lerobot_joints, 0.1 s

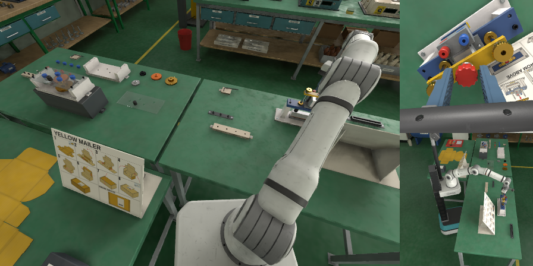R joints 39 57 46 0 76 -169, 629 -453 223, 0 -1 -100, -76 -65 0, 35. Torso joints 591. Base. Head -2 53. Camera -3 147 764, 60 -2 -80, -4 -100 0
{"j1.pos": 38.5, "j2.pos": 57.4, "j3.pos": 46.1, "j4.pos": -0.1, "j5.pos": 76.2, "j6.pos": -169.2, "grip.pos": 32, "t1.pos": 591.2, "forward.pos": 0.0, "left.pos": 0.0, "turn_left.pos": 0.0, "pan.pos": -2.0, "tilt.pos": 53.4}

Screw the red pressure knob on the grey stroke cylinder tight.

{"j1.pos": 38.6, "j2.pos": 57.2, "j3.pos": 46.3, "j4.pos": -0.1, "j5.pos": 76.2, "j6.pos": -169.2, "grip.pos": 0, "t1.pos": 591.2, "forward.pos": 0.0, "left.pos": 0.0, "turn_left.pos": 0.0, "pan.pos": -1.9, "tilt.pos": 53.4}
